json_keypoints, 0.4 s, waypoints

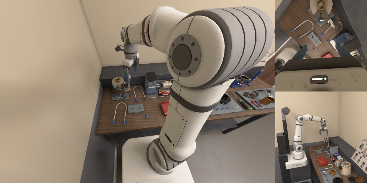R 479 119 290, 2 1 -100, 83 -55 1, 100. Camera 2 140 657, 66 -8 -75, -12 -99 0
{"arm": {"points": [477.5, 118.2, 409.6, 429.2, 151.9, 289.0, 529.4, 85.8, 290.2]}}

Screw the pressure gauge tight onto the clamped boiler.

{"done": true}
